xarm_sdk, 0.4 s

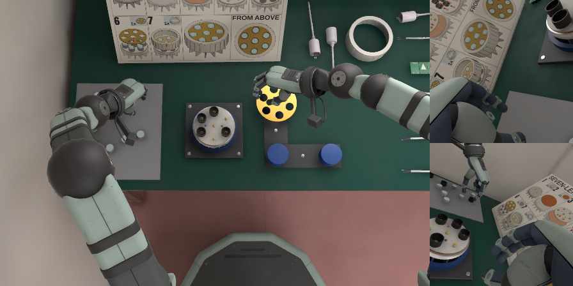R 534 20 131, -16 33 -93, 56 81 19, 17, tips 12 25 104, 20 55 105, 5 55 105, -9 34 55. L 542 316 63, -1 0 -100, -85 53 1, 20, tips 12 -17 105, 13 -61 105, 5 -37 62, -8 -33 55. Base. Camera 202 140 1106, 23 -1 -97, -1 -100 1
right.set_servo_cartesian([534.2, 20.0, 130.9, 168.5, -18.0, 149.0])
right.set_gripper_position(182)
right.move_thumb(12.4, 24.6, 104.4)
right.move_index(19.7, 54.5, 105.1)
right.move_middle(5.4, 54.5, 105.1)
right.move_ring(-8.8, 34.0, 55.1)
left.set_servo_cartesian([541.8, 316.1, 62.8, 179.5, -0.2, -122.2])
left.set_gripper_position(209)
left.move_thumb(12.4, -16.7, 104.7)
left.move_index(13.0, -61.4, 105.0)
left.move_middle(5.1, -36.8, 61.9)
left.move_ring(-8.3, -33.5, 55.1)
base.move(0.0, 0.0, 0.0)

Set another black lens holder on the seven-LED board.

right.set_servo_cartesian([534.2, 20.2, 130.9, 168.5, -18.0, 149.1])
right.set_gripper_position(185)
right.move_thumb(12.5, 24.5, 104.4)
right.move_index(19.7, 54.6, 105.0)
right.move_middle(5.5, 54.5, 105.1)
right.move_ring(-8.8, 33.8, 54.9)
left.set_servo_cartesian([569.2, 380.0, 47.6, 179.4, 0.0, -111.2])
left.move_thumb(12.5, -16.7, 103.9)
left.move_index(12.9, -61.4, 104.9)
left.move_middle(4.9, -37.0, 61.8)
left.move_ring(-8.3, -33.4, 55.2)
base.move(0.0, 0.1, 0.0)
